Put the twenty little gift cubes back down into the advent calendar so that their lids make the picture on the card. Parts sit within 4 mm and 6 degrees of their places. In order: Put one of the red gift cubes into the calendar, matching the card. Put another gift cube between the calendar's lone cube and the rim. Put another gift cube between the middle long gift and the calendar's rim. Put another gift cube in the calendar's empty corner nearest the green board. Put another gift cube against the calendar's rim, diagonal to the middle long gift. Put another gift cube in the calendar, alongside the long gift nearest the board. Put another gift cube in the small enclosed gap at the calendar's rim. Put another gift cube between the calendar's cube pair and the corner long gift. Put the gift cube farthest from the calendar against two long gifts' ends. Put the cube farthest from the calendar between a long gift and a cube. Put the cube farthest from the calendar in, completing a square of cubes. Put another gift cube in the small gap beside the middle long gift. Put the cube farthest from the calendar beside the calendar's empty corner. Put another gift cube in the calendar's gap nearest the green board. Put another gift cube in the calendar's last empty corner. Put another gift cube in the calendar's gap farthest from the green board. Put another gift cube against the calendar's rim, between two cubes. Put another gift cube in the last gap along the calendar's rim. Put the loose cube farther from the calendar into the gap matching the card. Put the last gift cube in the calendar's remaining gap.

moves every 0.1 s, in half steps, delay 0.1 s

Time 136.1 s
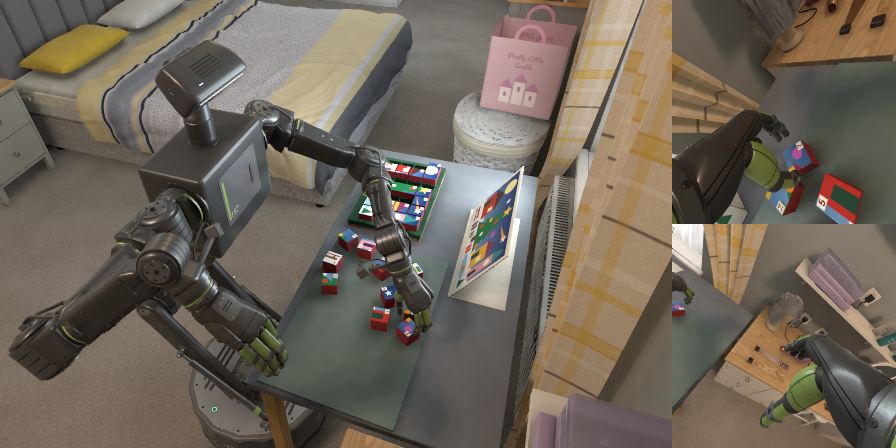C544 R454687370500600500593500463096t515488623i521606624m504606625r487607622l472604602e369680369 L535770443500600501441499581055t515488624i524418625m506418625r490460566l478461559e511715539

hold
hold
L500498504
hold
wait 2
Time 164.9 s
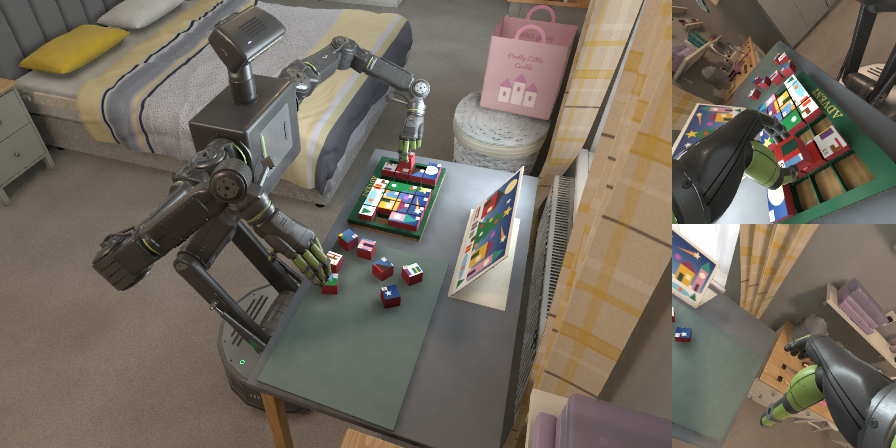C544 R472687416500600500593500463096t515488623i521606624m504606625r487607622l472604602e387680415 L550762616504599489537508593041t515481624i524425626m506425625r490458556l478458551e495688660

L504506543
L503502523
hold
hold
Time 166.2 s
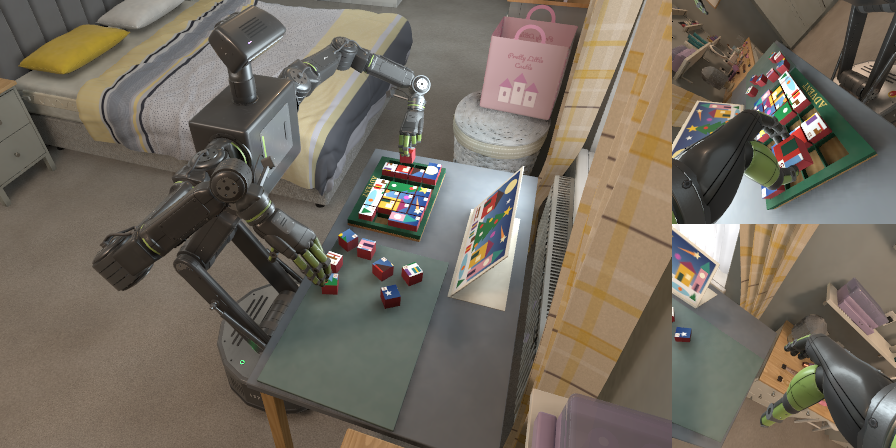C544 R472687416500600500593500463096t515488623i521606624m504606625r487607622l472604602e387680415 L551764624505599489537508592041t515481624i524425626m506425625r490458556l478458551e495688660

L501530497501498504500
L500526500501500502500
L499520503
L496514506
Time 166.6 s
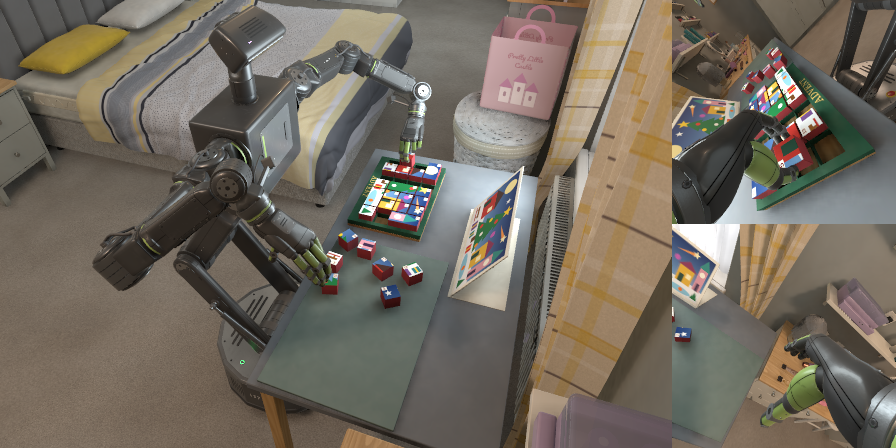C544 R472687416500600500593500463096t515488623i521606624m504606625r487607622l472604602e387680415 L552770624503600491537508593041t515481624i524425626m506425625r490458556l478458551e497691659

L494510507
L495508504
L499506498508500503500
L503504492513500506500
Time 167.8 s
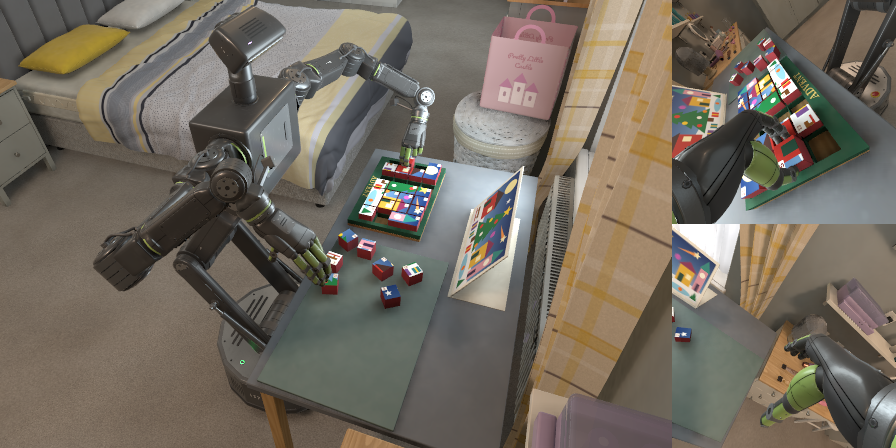C544 R472687416500600500593500463096t515488623i521606624m504606625r487607622l472604602e387680415 L552774624498600502537499593041t515482624i524426625m506426625r490457556l478458551e501692656

Lt500503500i500496500m500497500r500501500
Lt500503500m500496500
hold
Lt500501500
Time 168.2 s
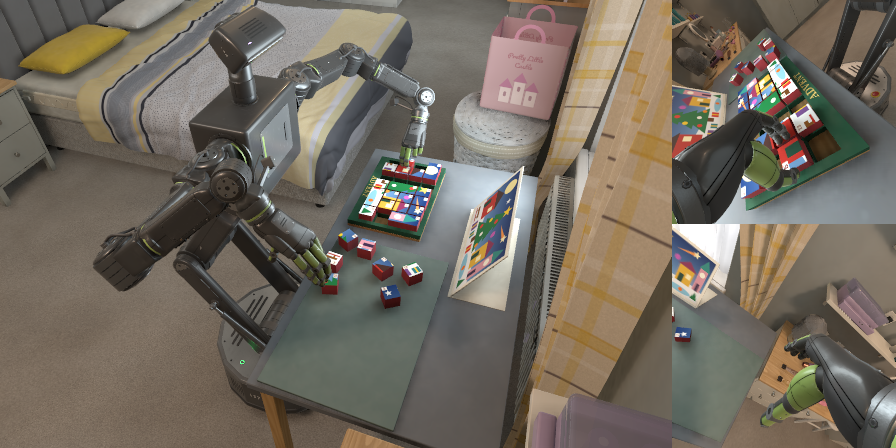C544 R472687416500600500593500463096t515488623i521606624m504606625r487607622l472604602e387680415 L552774624498600502537499593047t515485624i524423625m506424625r490458556l478458551e501692656

Li500498500m500497501
L497498499t500503500i499494500m500494501r500500501l500501501
L497488499m500493501r500502503
L499476498i500497500m500493500r500501506l500501504
L505466485502496499500m500498500l500501503
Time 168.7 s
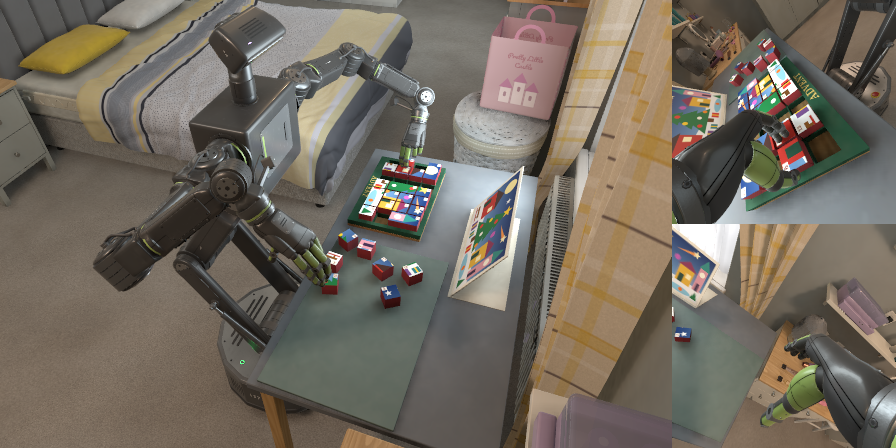C544 R472687416500600500593500463096t515488623i521606624m504606625r487607622l472604602e387680415 L552773624498600502537499593055t515488624i523418625m506418626r490459557l478459551e501692657

L508464467502488499500i500501500m500501500r500500503l501501506
L514474437499480498500i500501500m500502500r500500502l501501504
L519484413499472498500r500500502l501501504
L523490390500466500500r500500502l500500502
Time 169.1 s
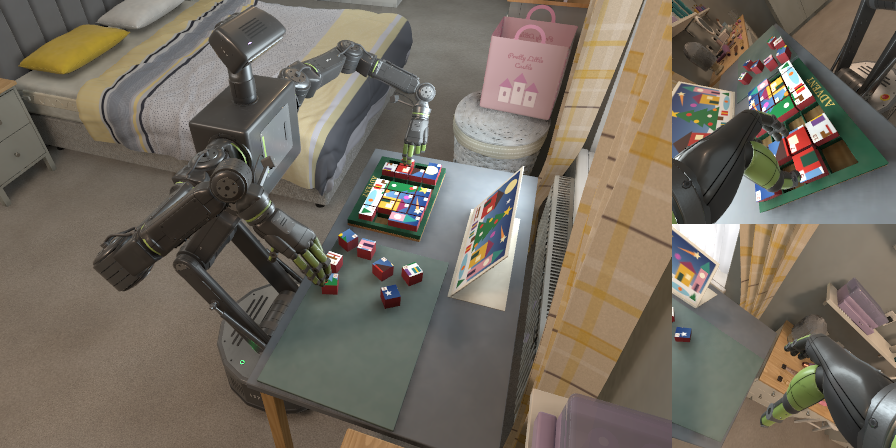C544 R472687416500600500593500463096t515488623i521606624m504606625r487607622l472604602e387680415 L554767616498600502529498596056t515489624i523418625m506417626r490460563l479460557e500690657

L522494377500460500500r500500502
L518498372499458498500r500500502
L513498375499456498500
L500498375499456498500
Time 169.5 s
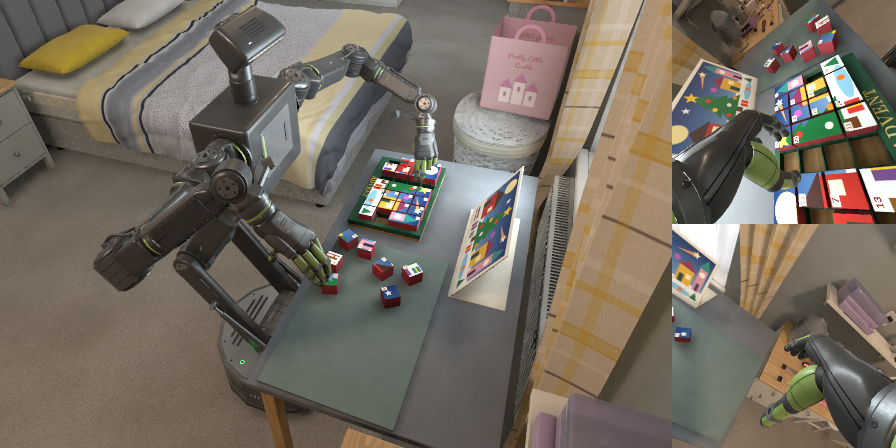C544 R472687416500600500593500463096t515488623i521606624m504606625r487607622l472604602e387680415 L558766591498600502502498600056t515489624i524418625m506418625r490460565l478461559e505692654

L489498380499454498500
L478498390499456498500e533502470
L470500402499460498500e531508469
L462498410499462498500e527524466
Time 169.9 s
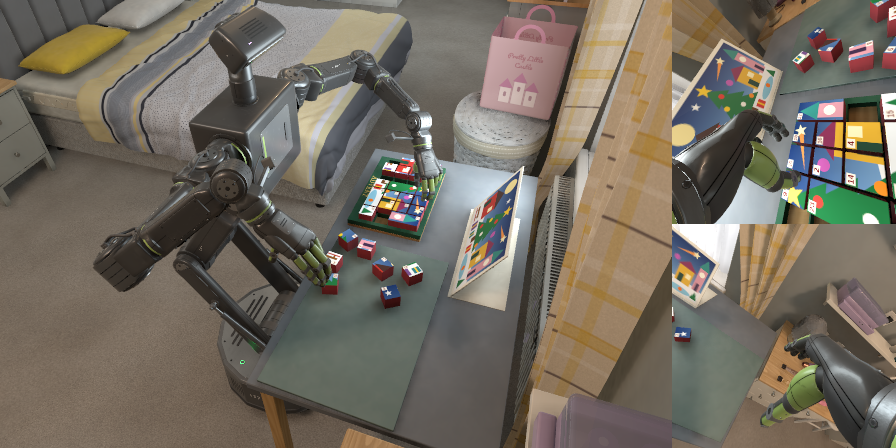C544 R472687416500600500593500463096t515488623i521606624m504606625r487607622l472604602e387680415 L557766566499600502469497595056t515489624i524418625m506418625r490460566l478461559e512694647

L449500415499460498500e526534462
L440500418499458498500e527540455
L429498418499456498500
L414498418499454498500
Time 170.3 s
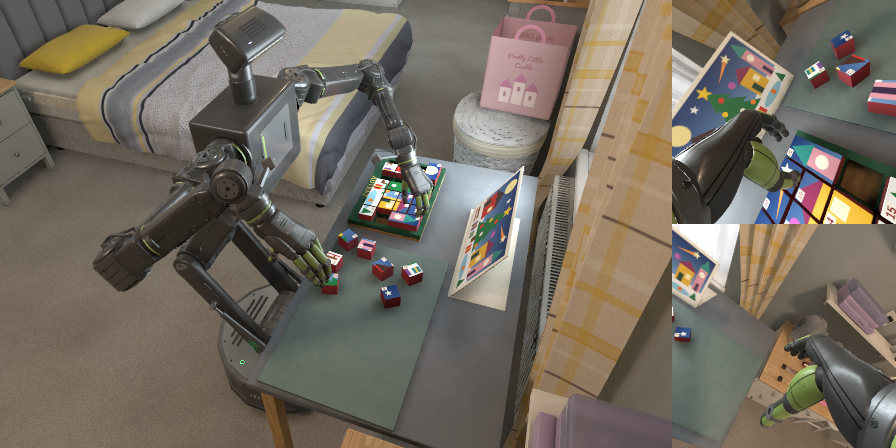C544 R472687416500600500593500463096t515488623i521606624m504606625r487607622l472604602e387680415 L546766546499600502444498583056t515489624i524418625m506418625r490460566l478461559e518701639

L404500422499454498500
L398502427499454498500
L402506438499458498500e513574381
L413512448500466500500
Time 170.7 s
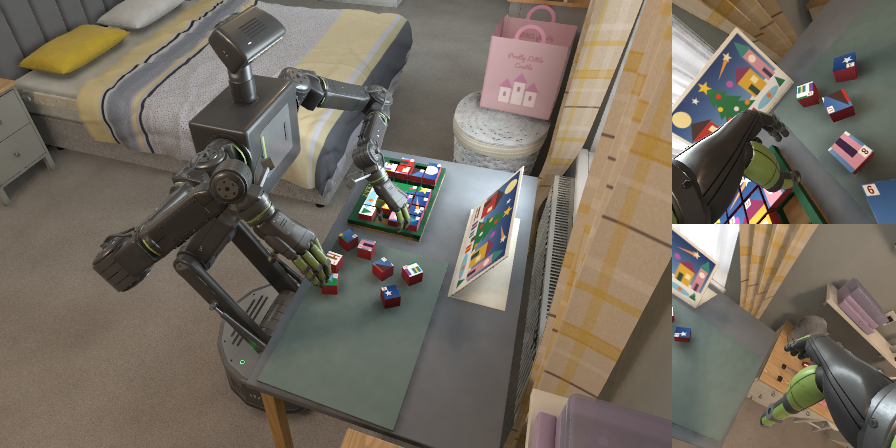C544 R472687416500600500593500463096t515488623i521606624m504606625r487607622l472604602e387680415 L526766529500600501419500559056t515489624i524418625m506418625r490460566l478461559e523717619

L432514465500474500500
L454514477502482499500
L474508489502490499500
hold
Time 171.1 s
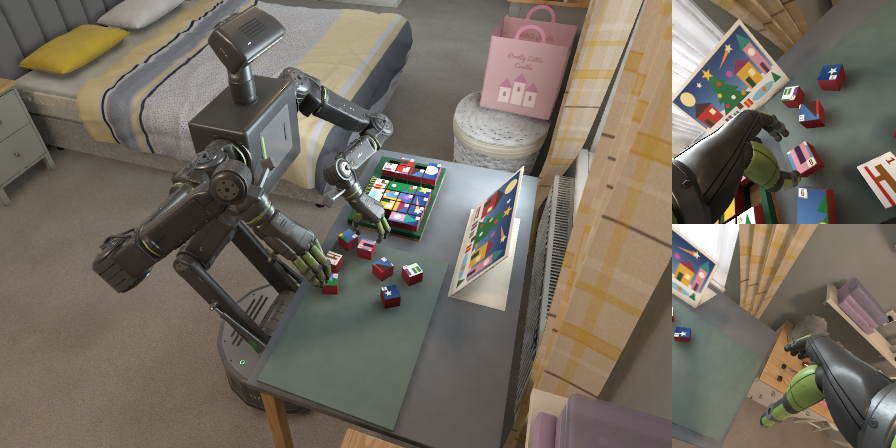C544 R472687416500600500593500463096t515488623i521606624m504606625r487607622l472604602e387680415 L512769520501600500409500541056t515489624i524418625m506418625r490460566l478461559e521728601

hold
hold
hold
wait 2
L500500504
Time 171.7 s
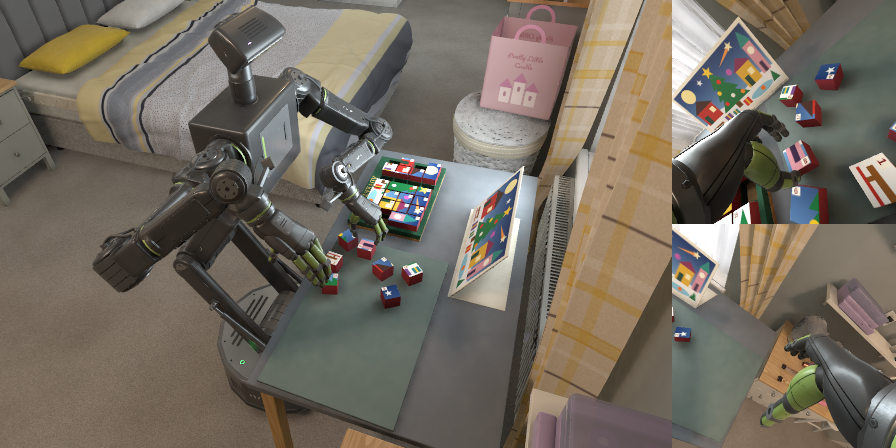C544 R472687416500600500593500463096t515488623i521606624m504606625r487607622l472604602e387680415 L510769520501600501408500540056t515489624i524418625m506418625r490460566l478461559e521729599

hold
hold
hold
L500512504
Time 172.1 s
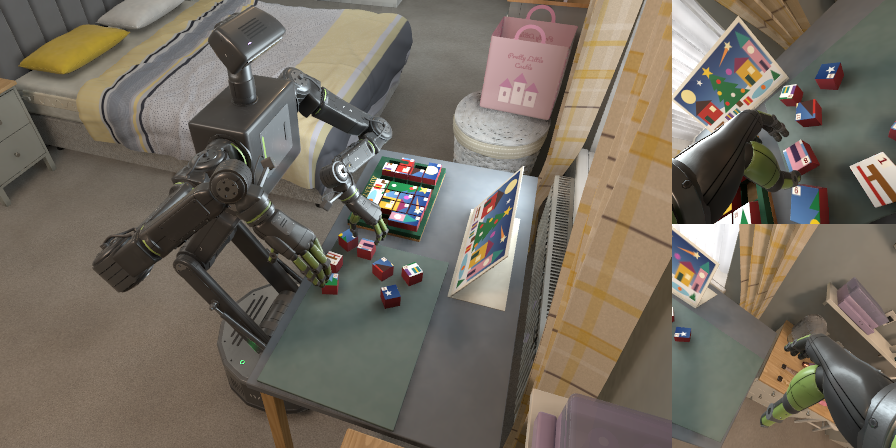C544 R472687416500600500593500463096t515488623i521606624m504606625r487607622l472604602e387680415 L510770520501600501408500540056t515489624i524418625m506418625r490460566l478461559e521729599

L500524504
L499530503
L499530503t500495500i500505500m500505500
L499524503
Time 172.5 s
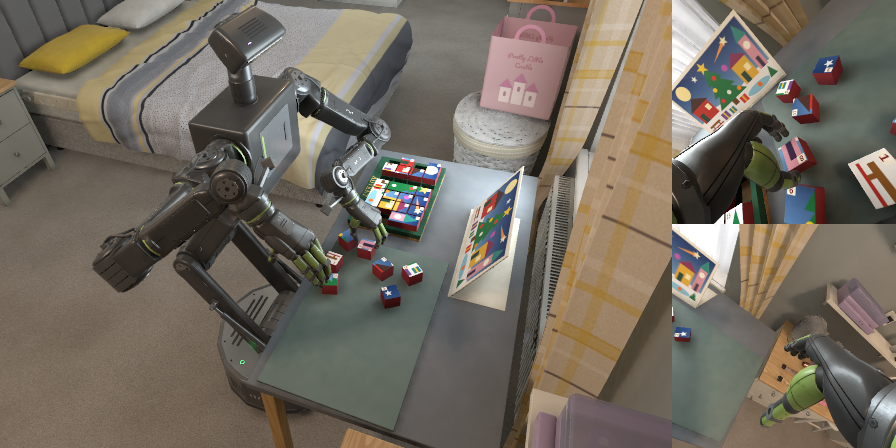C544 R472687416500600500593500463096t515488623i521606624m504606625r487607622l472604602e387680415 L510775520501600501408500540056t515489624i524418625m506418626r490460566l478461559e519731600

L499512503t500495500i500505500m500505500
L498504501t500496500i500505500m500505500
Lt500496500i500505500m500505500
L499500503t501500500i500501500m500506500
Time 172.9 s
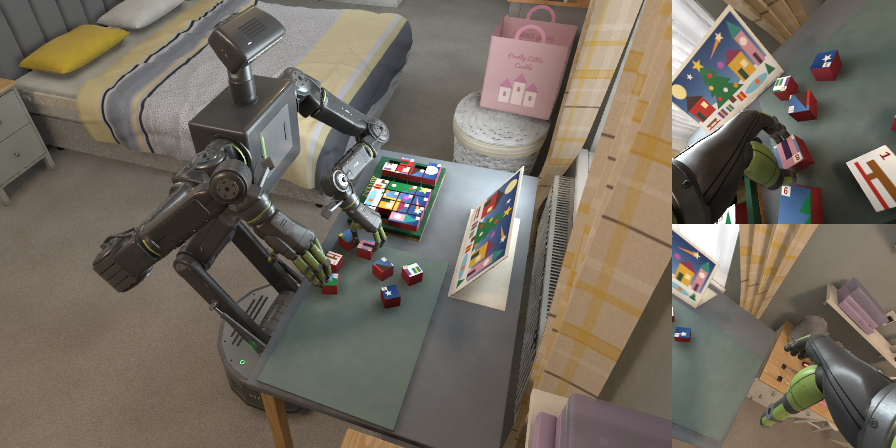C544 R472687416500600500593500463096t515488623i521606624m504606625r487607622l472604602e387680415 L510778520501600501408500540044t515483625i524425626m506425626r490460566l478461559e518732601

Lt501496499i500502499m500502499
L499496503t501490498i500504499m500503498r500500498l501500498
L499484503t501484497i499506499m500505498r500500497
L499466503i499507499r500500497l501500497e512486493
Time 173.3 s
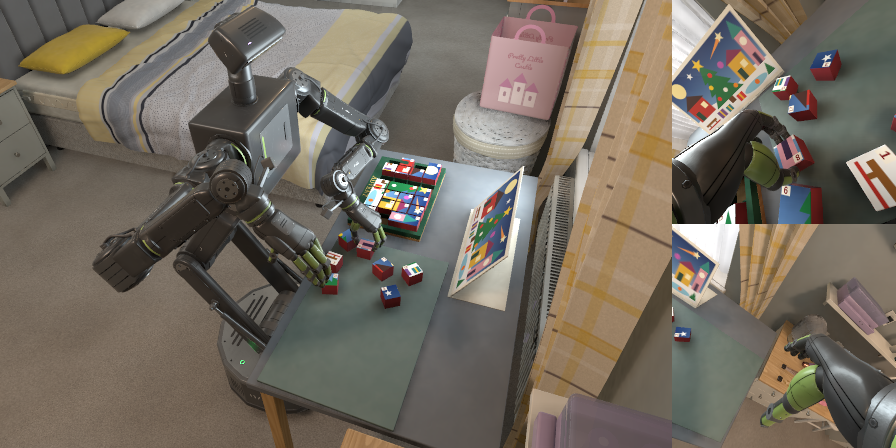C544 R472687416500600500593500463096t515488623i521606624m504606625r487607622l472604602e387680415 L510777520501600501408500540042t515482624i524426625m506426625r490460565l479461558e518732601

L498450501t500486498i499508499m500507498r500500497e517480489
L501440502500502500500r500500497l500500498
L505446502500508500500r500500497l500500498
L510456504498518501500
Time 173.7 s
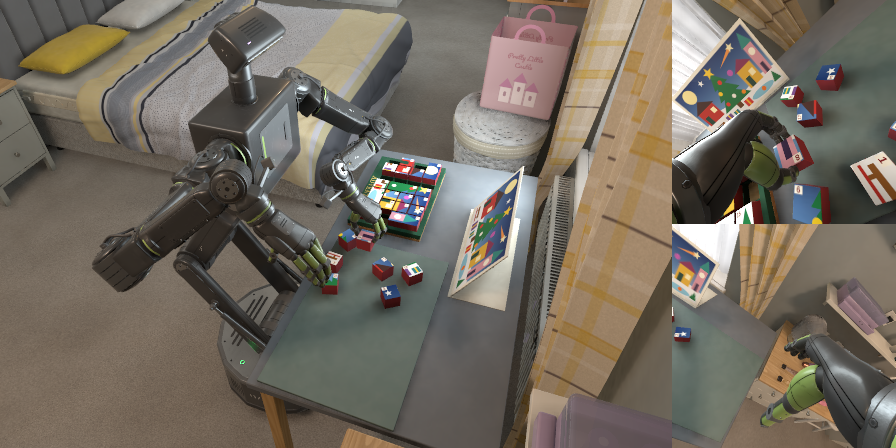C544 R472687416500600500593500463096t515488623i521606624m504606625r487607622l472604602e387680415 L511767520501600501409500541041t515482624i523426625m507426625r490460561l479460556e521728599

L519470505499534503500r500499497l500499498
L527480509499548503500
L532490511499560503500r500499497l500499498
L536496509497566503500e509438576
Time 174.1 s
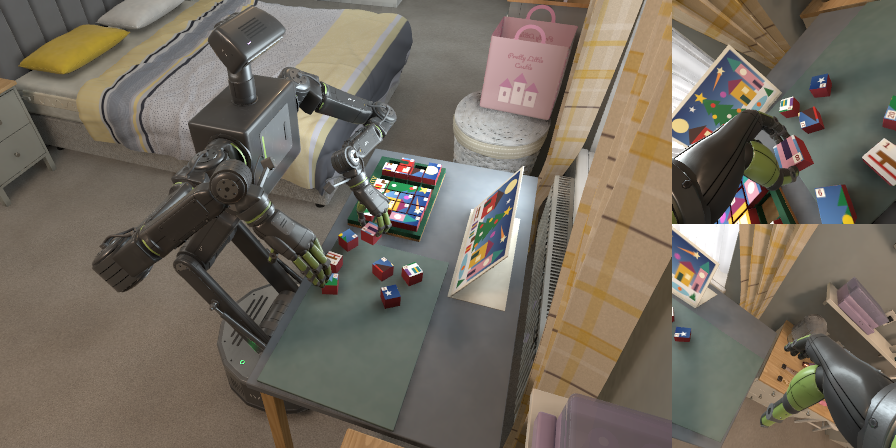C544 R472687416500600500593500463096t515488623i521606624m504606625r487607622l472604602e387680415 L515761521499600500424499565041t515482624i524426625m507426625r490459558l478459553e525721607

L537498511497568503500
L533498513496570501500t502486498r500499499l500499499
L531498513494570502500
L530496516494568502500
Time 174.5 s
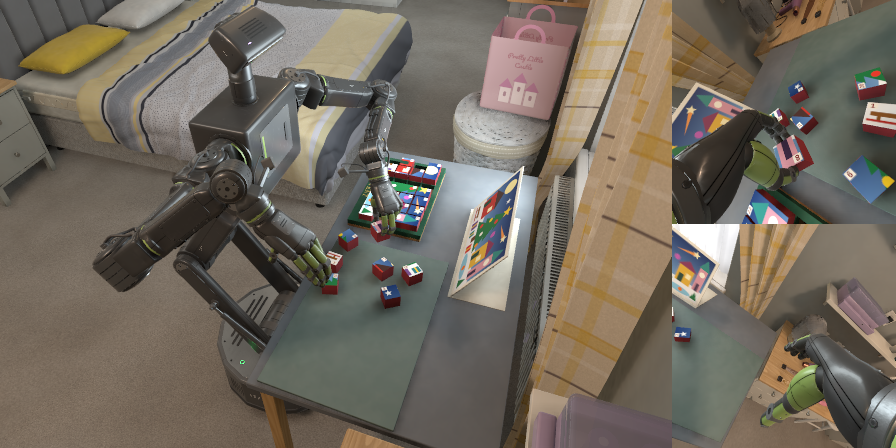C544 R472687416500600500593500463096t515488623i521606624m504606625r487607622l472604602e387680415 L522761523498600500466499594041t515482624i524426625m507426625r490458556l478458552e526708621

L527496519494566502500m499507499r499499499e508452514
L523498521494564502500e509462501
L521498520494564502500
L516498524494566502500
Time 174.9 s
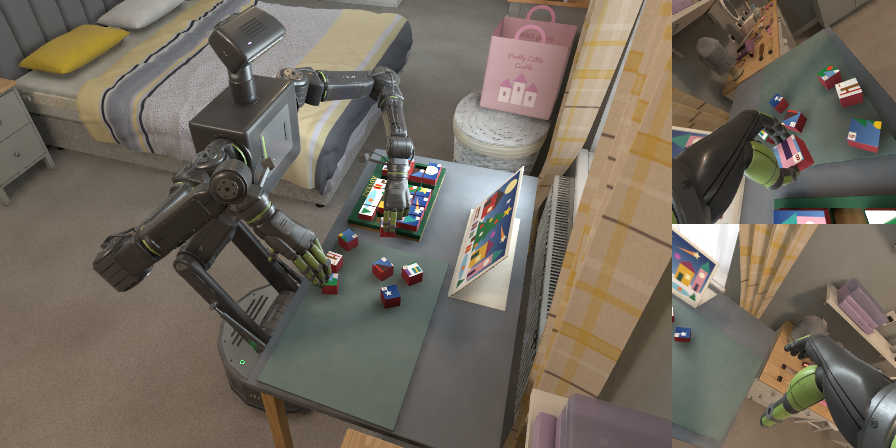C544 R472687416500600500593500463096t515488623i521606624m504606625r487607622l472604602e387680415 L528761527496600499514501599041t515482624i523426625m506426625r490458556l478458551e527699624

L510498526494570500500
L505498530494570500500
L503498533494570500500
L501498534494570500500
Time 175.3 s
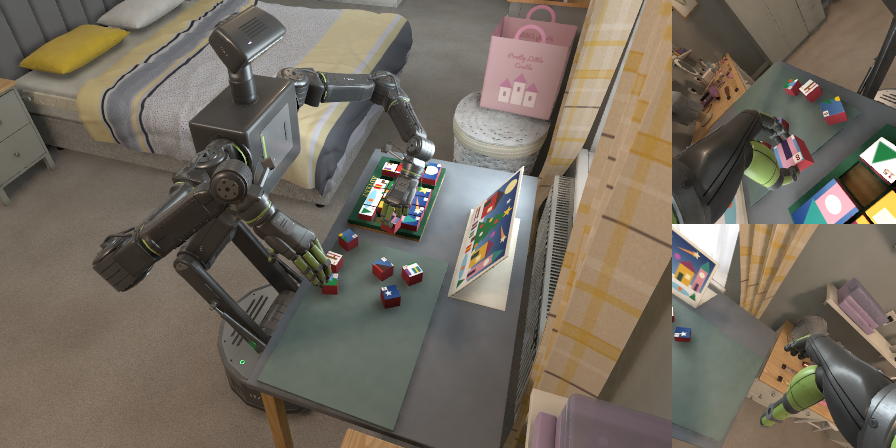C544 R472687416500600500593500463096t515488623i521606624m504606625r487607622l472604602e387680415 L531761532494600498560506580041t515482624i523426625m506426625r490457556l478458551e528701621

L497498536494570500500t500485498r500499500e512502470
L494498539494570500500e512496471
L491500542494568500500e509498475
L489500543495568498500e507496480
